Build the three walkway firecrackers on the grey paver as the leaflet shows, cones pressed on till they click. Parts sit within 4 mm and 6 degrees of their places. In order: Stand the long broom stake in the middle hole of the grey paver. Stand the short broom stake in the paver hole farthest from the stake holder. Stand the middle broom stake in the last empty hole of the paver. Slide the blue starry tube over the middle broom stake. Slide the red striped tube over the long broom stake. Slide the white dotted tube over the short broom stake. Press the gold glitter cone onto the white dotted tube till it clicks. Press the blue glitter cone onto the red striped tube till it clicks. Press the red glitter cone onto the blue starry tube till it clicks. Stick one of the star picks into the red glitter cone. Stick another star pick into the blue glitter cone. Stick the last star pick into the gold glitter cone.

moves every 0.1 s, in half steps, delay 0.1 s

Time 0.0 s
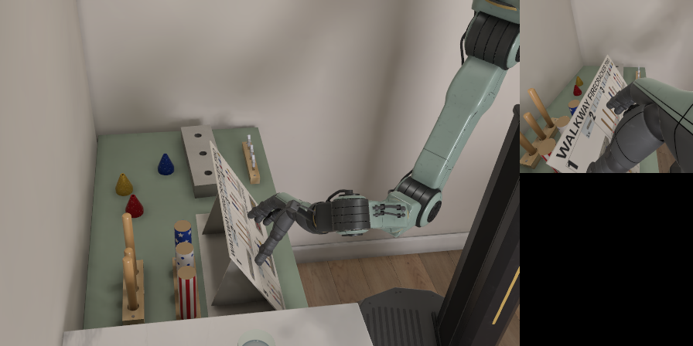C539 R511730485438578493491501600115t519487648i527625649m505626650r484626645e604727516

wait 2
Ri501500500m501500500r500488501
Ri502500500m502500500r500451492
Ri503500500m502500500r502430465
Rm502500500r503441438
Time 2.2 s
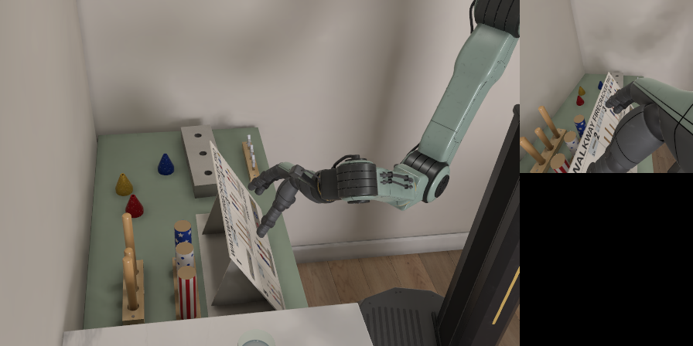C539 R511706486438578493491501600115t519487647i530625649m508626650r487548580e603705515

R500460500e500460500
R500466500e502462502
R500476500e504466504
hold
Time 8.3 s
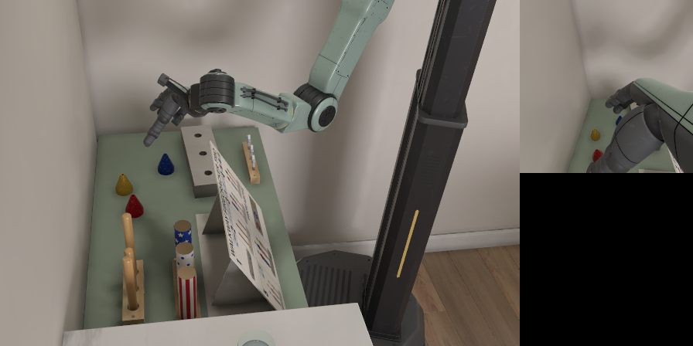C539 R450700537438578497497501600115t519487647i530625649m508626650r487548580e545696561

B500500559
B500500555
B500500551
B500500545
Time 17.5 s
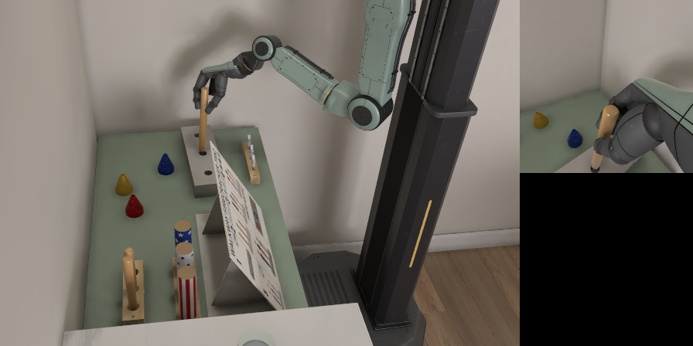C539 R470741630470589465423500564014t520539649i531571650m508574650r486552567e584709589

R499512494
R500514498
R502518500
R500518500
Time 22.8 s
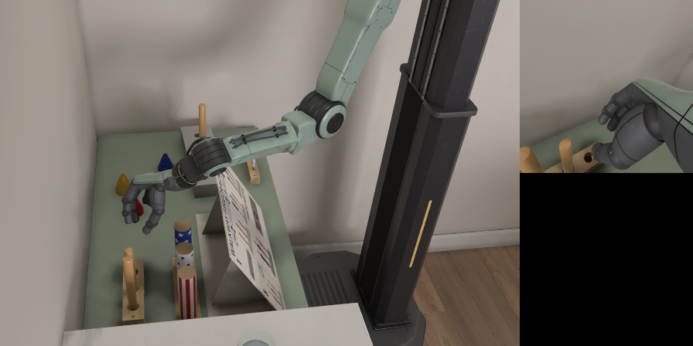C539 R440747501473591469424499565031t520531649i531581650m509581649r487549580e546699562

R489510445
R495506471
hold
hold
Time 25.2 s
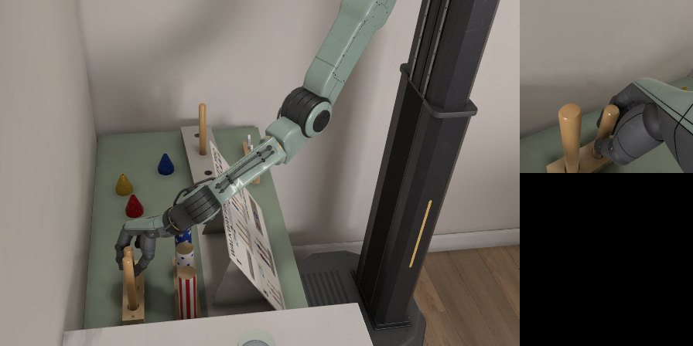C539 R437767493474591469423500564015t519539648i530573650m508574650r487549574e537691551

R501466504r500501497
R502468511r500501497
R502476533500502500500
R502482555r500501497
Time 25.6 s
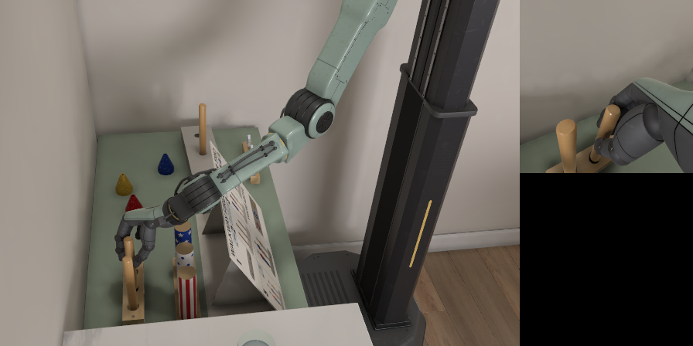C539 R437760498473591469424500565014t520540648i530573650m508573650r487550570e540694555

R504486580m500496498
R505482598500502500500t500507498i500496499r500501498
R506480605500504500500t500508498r500501499
R504480604t500509498i499495499
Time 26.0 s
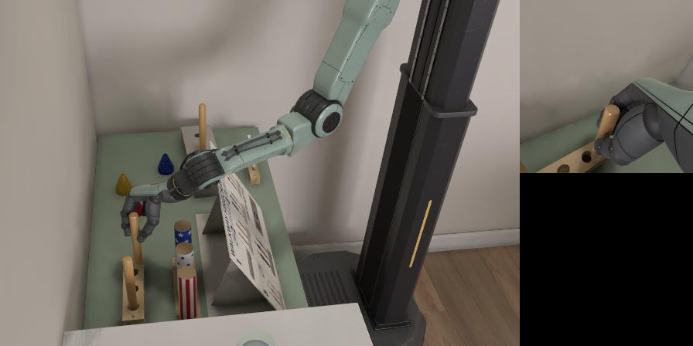C539 R438755520473591469425500566014t519540648i531573650m508573649r487551568e548701568

R502482602500504500500i499496499
R502482602m500495499
R502480604502504500500
R504478604502506500500
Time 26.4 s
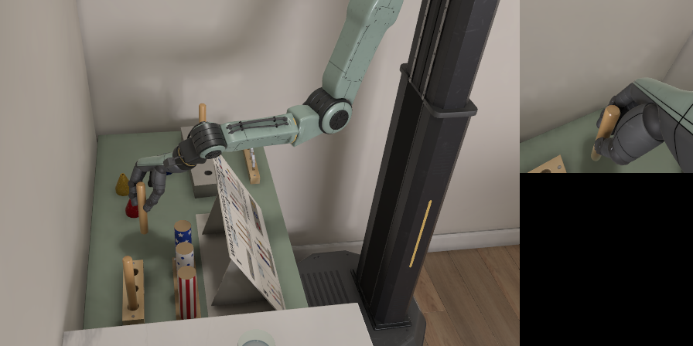C539 R439751543472591470427500568014t519540648i531573650m508573650r487551568e556706579

R504478604500506500500
R504480602500506500500
R504478602502506500500
R504478602502506500500
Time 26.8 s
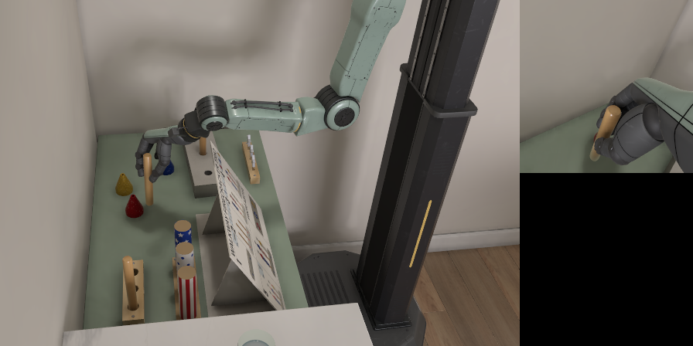C539 R439747563471591471429500570014t519540648i531573650m508573650r487551568e562707586

R506478603500506500500
R506478603500508500500
R508478603502508500500
R508480603502508500500
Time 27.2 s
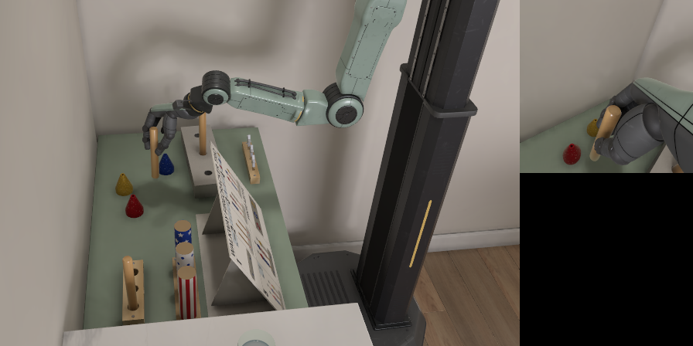C539 R441742586470591472433500574014t519540648i531573650m508573650r487551568e565708590

R510480603502510500500
R512480604502510500500
R516482602500510500500
R521486601500510500500
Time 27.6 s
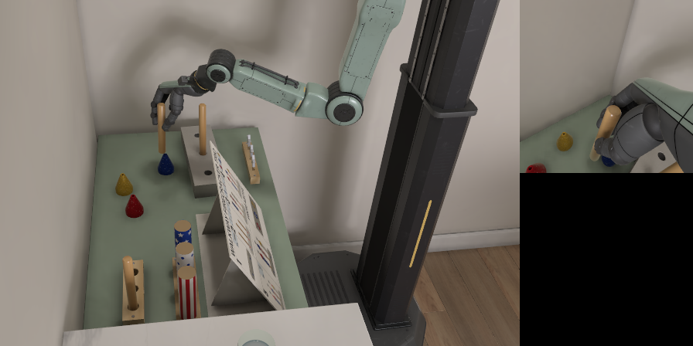C539 R443738609468591474438500578014t519540648i531573650m508573650r487551568e567708593

R525490602502512500500
R529496601502514500500
R536504598502514500500
R542512595502514498500
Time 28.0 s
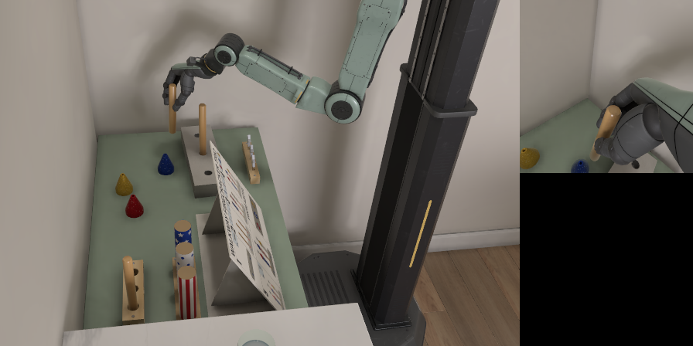C539 R449737632465591477445500584014t519540648i531573650m508573650r487551568e568708596

R549524588500514498500
R553538578500514500500
R550554562502512500500
R543564544502510500500
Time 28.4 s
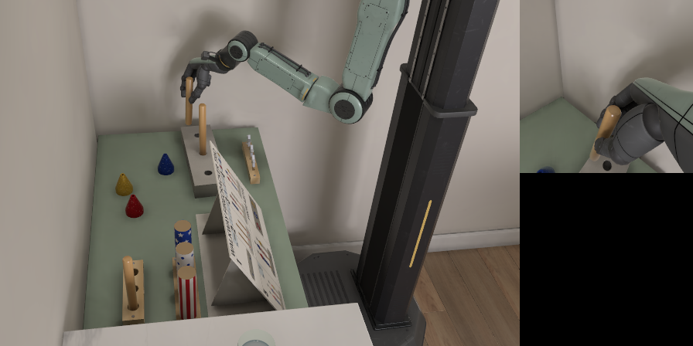C539 R460745650464591481453500588014t519540648i531573650m508573650r487551568e573709595

R528556523
R513544508
R504524503502502498500m499495497
hold
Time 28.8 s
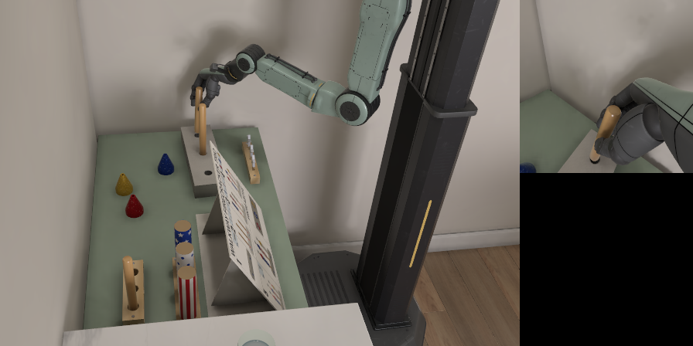C539 R464755653463591482456500590014t519540648i531573650m508573650r487551568e576709594

hold
hold
hold
R496504499
R494510499
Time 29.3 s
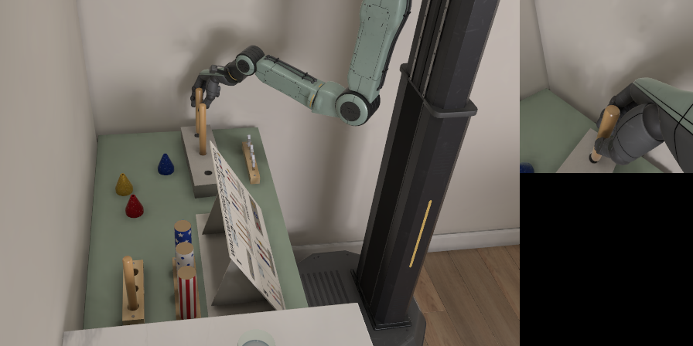C539 R464755653463591482456500590014t519540648i531573650m507573649r487551568e576709594

R496512499
R498512500
R500516500
R500518500
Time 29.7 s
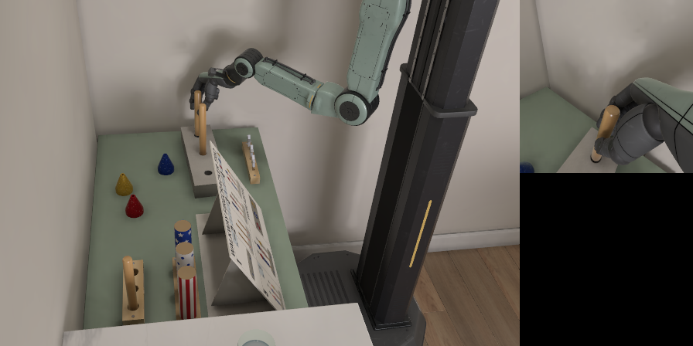C539 R463757653463591482456500590014t519540648i531573650m507573649r487551568e576709594

R500512500
hold
hold
hold
R500516498
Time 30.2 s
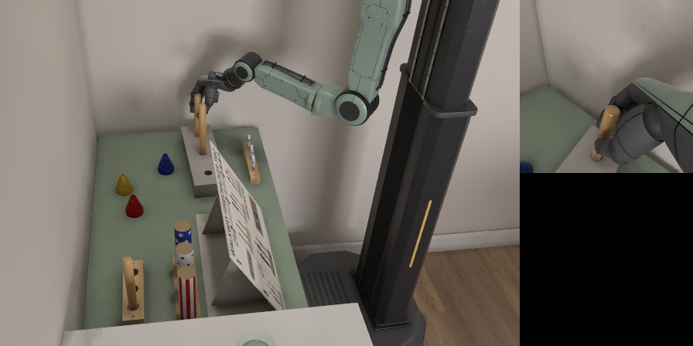C539 R463760653463591482456500590014t519540648i531573650m507573649r487551568e576709594

R501534496
R501536496
R499526496t500506498i500497499m500497499
R498516498t500502500i500499500m500499500
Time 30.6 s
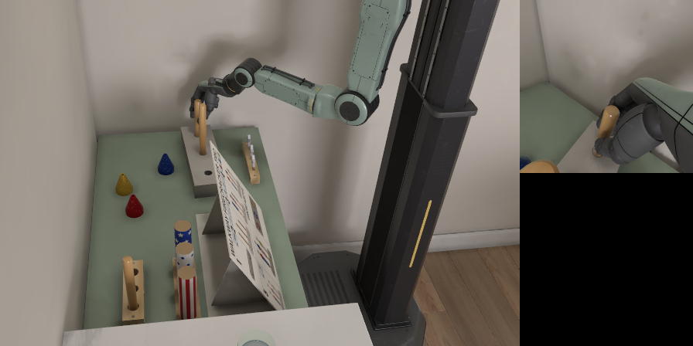C539 R463766652464591482456500590014t519539648i531572650m507573649r487551568e576709594

R500510500t500499500i500501500m500501500
hold
Ri500501500m500501500
Rt500499500i500501500m500501500
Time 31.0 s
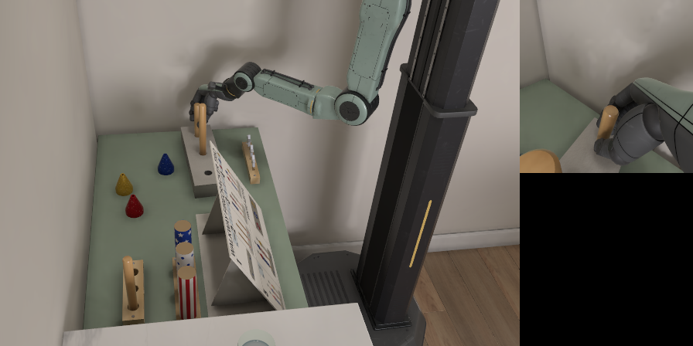C539 R463768652463591483456500590017t519538649i531574650m507574649r487551568e575709594

Rt500497500i500504500m500503500
Rt500492500i500507500m500508500r500499503
Rt501494500r500498507
R500498500i500504500m500504500r500497508
R500482500r500499507
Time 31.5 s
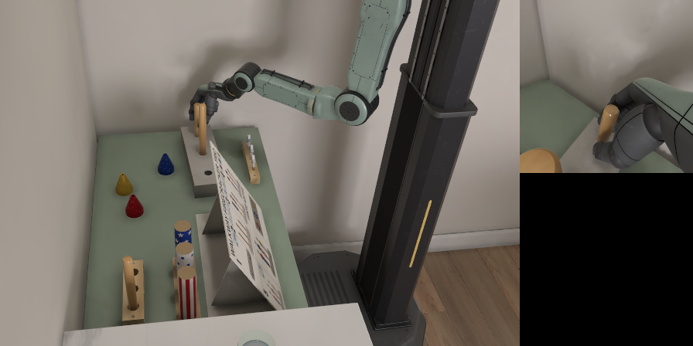C539 R463768652463591482456500590031t519531649i531581650m508582649r487549574e575709594

R500462500r500499505
R500438500r500500503
R500420500
R498428500r500500501
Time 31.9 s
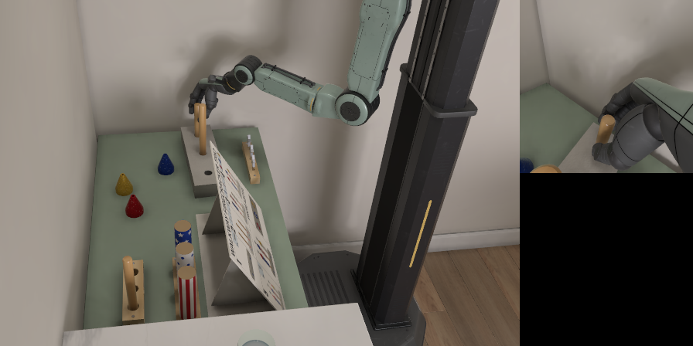C539 R463757652463591483456500590031t520531649i531582650m508582649r487548579e576709594

R496446497
R485456491
R471454481
R458448460
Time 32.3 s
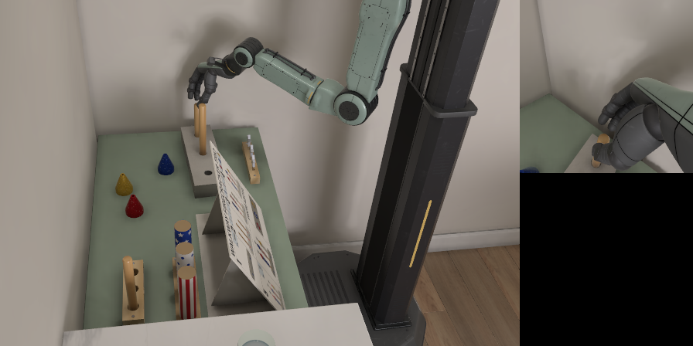C539 R460744650463591483456500590032t520531649i531582650m508582649r487548580e573709595

R452444439
R453448421498498500500
R459458409498496502500
R469470401500496502500
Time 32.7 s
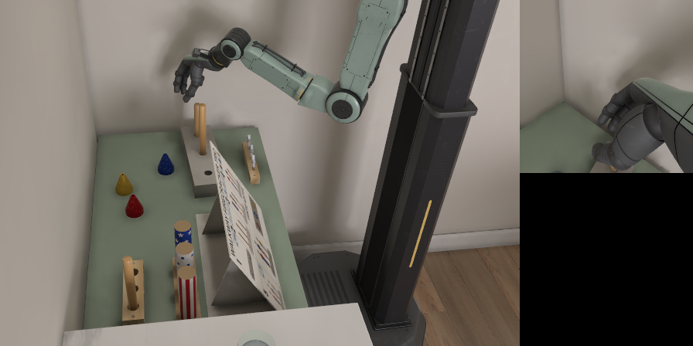C539 R450732633463591482455500590032t520531649i531582650m508582649r487548580e567708595

R478478395500496502500
R483486391498494502500
R487494392498494500500
R493498393498494500500
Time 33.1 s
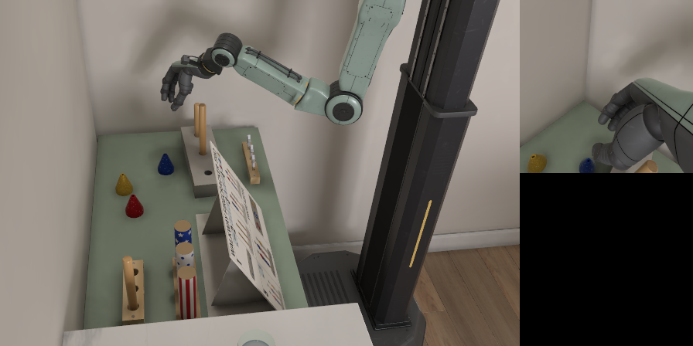C539 R446729610463591481453499588032t520531649i531582650m508582649r487548580e566708592

R495502391498494502500
R497506392498494502500
R499508392498494502500
R499508390498494502500
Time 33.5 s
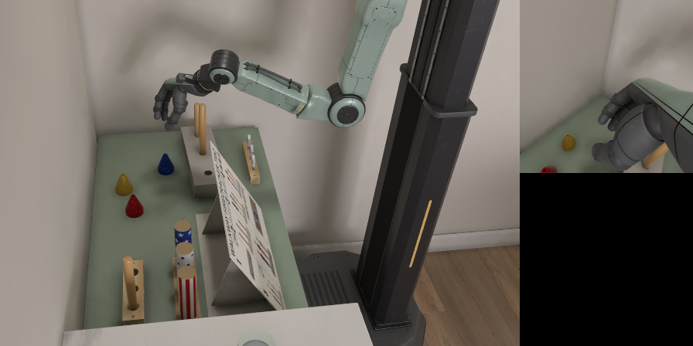C539 R446730588463590479450499587032t520531649i531582650m508582649r487548580e566708589

R501510391498492502500
R501512392498492502500
R503514393498492500500
R501514392498492500500
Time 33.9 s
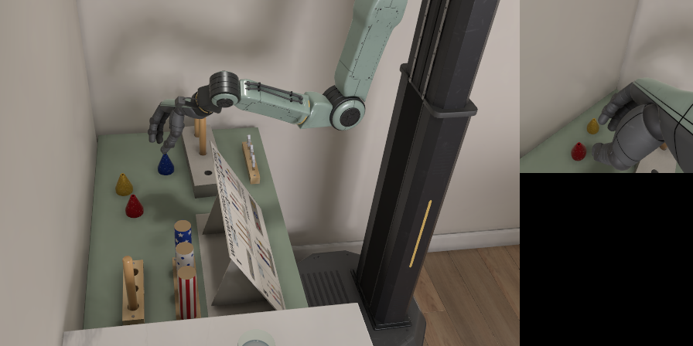C539 R446732564462590477446499584032t520531649i531582650m508582649r487548580e563708584

R501512392498494502500
R501514392496494501500
R501514392496492501500
R499512392498492502500
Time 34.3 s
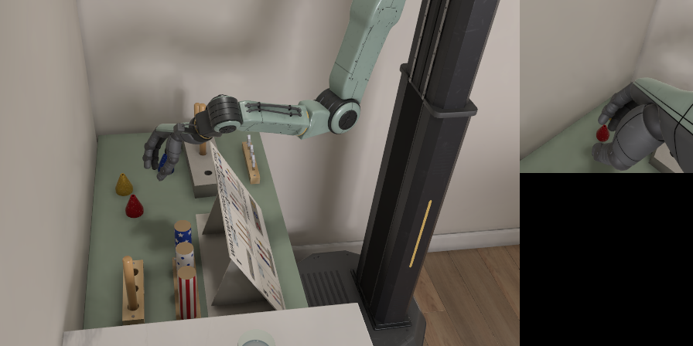C539 R447735540463589474442500582032t520531649i531582650m508582649r487548580e558706577

R499512392498492502500
R497510392498492500500
R494510393498492500500
R491508393498490502500
